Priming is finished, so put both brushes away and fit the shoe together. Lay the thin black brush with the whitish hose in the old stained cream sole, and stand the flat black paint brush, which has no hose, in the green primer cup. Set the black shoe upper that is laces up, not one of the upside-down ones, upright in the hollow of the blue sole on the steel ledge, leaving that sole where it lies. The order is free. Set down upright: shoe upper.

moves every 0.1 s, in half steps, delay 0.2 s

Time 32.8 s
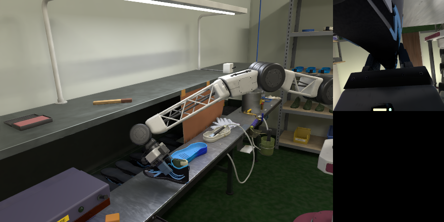C517 R505631470564571469543500590043e617545519

hold
hold
hold
R512496510500494500500
R525494522500488500500
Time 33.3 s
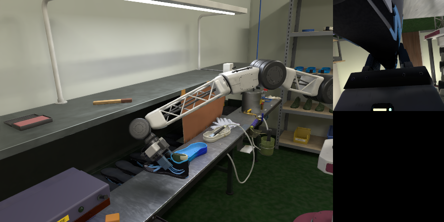C517 R505627470564571469543500590043e618543520

R541490538500478500500
R554492552500468500500
R558490560500464500500
R557492564501462498500
R550492566501462498500
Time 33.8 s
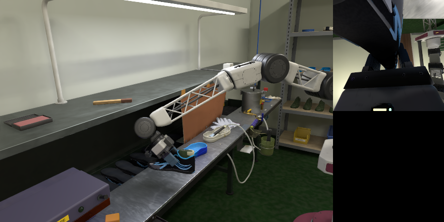C517 R513626477568571479529501596043e622534521

R545494569500462500500
R540496571500462500500
R537496575500462500500
R532500577502462501500e519458516
R528500580502464501500
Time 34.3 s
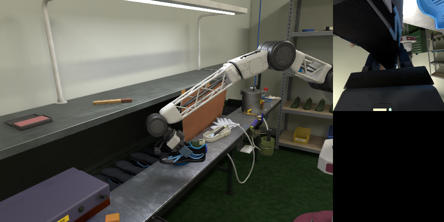C517 R526624495571570503495501600043e629522524

R521502583500464500500
R516504583500462500500
R512506584500462500500
R508506585500462500500
R502506582500466500500
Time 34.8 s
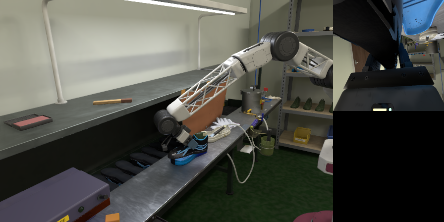C517 R533626516566571526462501593043e633512529

R501506571501472498500
R499502549500480500500
R498502529500488500500
R498500514502494501500
hold
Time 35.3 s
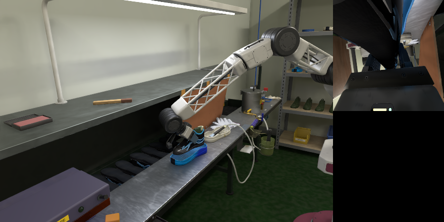C517 R534627535556571543439501579043e636508534

hold
hold
R500508500
R500518500
R500526500501500498500
R498524499
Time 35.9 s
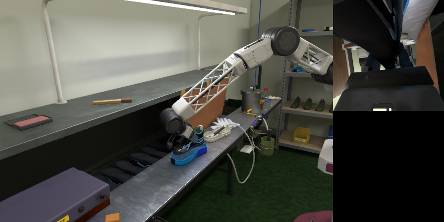C517 R534628537555570545437500577043e636508535

R500524500
R500522500
R500520500
R500514500
R500506500
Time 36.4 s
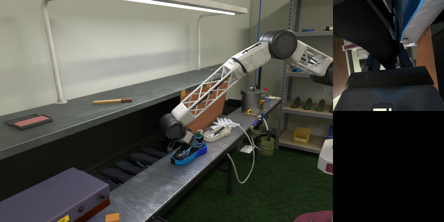C517 R534635537556570545437501577043e634512534

hold
hold
hold
R500498500500500500500
hold
hold
hold
R500500500500500500523
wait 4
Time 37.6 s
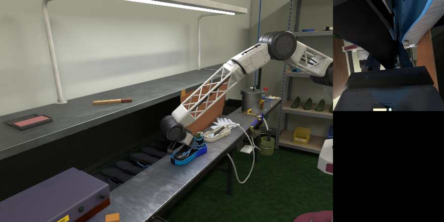C517 R534637537555570545437500577043e633512534

hold
hold
R500488500
R500472500500500500504
R501444498
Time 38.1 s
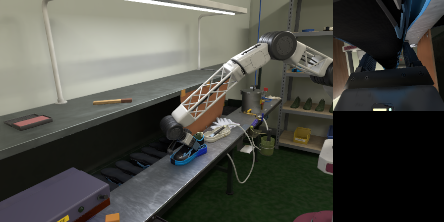C517 R534637537555570545437500577066e633512534

R503420497
R516408486
R535416472
R545432465
R547448465
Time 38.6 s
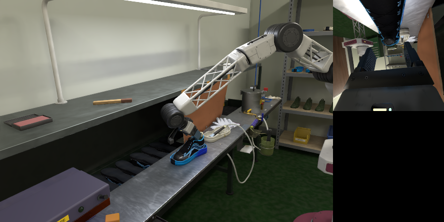C517 R537619535555570545436500577070e639504535

R535466472
R522480481
R511490491
hold
hold
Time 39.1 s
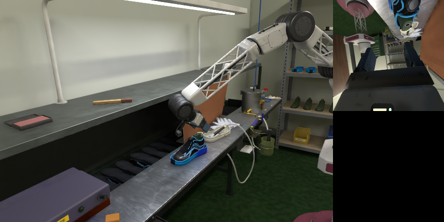C517 R546608528555570545436500577070e650493532

hold
R500500500
hold
hold
hold
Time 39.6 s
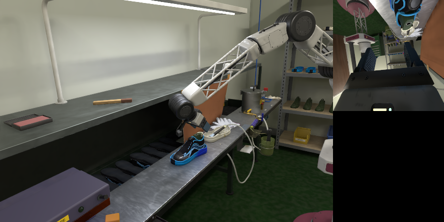C517 R546608528555570545437500577070e650493532

hold
hold
hold
hold
hold
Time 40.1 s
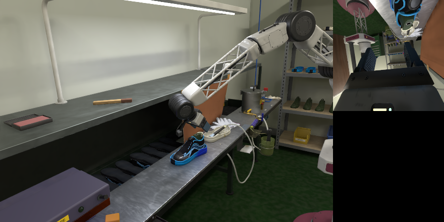C517 R546608528555570545437500577070e650493532

done
